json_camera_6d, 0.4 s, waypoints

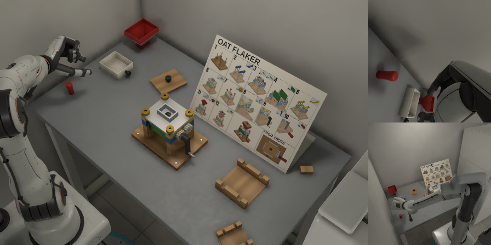R -365 -210 1618, 70 11 70, -41 -74 53, 28, tips 22 32 176, 22 100 178, 9 62 106, -14 57 93, -30 55 85. Base. Camera 2101, -2 -63 -78
{"arm": {"position": [-0.365, -0.210, 1.618], "rotation": [-0.581, 0.661, 0.476, -0.408, -0.742, 0.532], "gripper": 0.028, "thumb": [0.022, 0.032, 0.176], "index": [0.022, 0.100, 0.178], "middle": [0.009, 0.062, 0.106], "ring": [-0.014, 0.057, 0.093], "little": [-0.030, 0.055, 0.085]}, "base": [0.000, 0.000, 0.000]}

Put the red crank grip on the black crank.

{"arm": {"position": [-0.437, -0.158, 1.648], "rotation": [-0.477, 0.822, 0.312, -0.665, -0.570, 0.483], "gripper": 0.028, "thumb": [0.022, 0.032, 0.177], "index": [0.021, 0.101, 0.178], "middle": [0.009, 0.062, 0.106], "ring": [-0.014, 0.057, 0.094], "little": [-0.029, 0.055, 0.085]}, "base": [0.000, 0.000, 0.000]}
